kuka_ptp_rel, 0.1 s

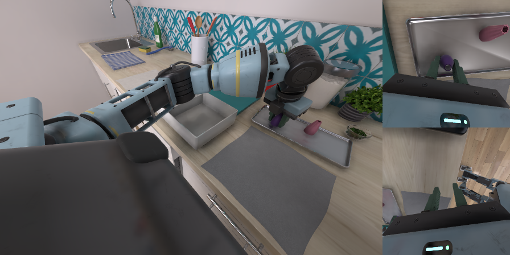R joints 156 51 -92 124 -58 99 -37, 371 -212 1058, 0 -1 -100, -93 -37 0, 32. L joints 117 24 -74 81 72 -91 41, 646 118 930, 29 -7 -95, -22 -97 0, 30. Torso joints 342. Base. Head 49 46. Camera 188 61 1244, 45 53 -72, 76 -65 0

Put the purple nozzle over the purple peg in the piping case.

R: PTP_REL {A1 -0.09, A2 -0.02, A3 -0.05, A4 0.01, A5 -0.08, A6 -0.06, A7 -0.01}
L: PTP_REL {A1 1.96, A2 -0.38, A3 0.76, A4 -1.02, A5 1.31, A6 -1.73, A7 -0.62}
L: GRIP(27.2)
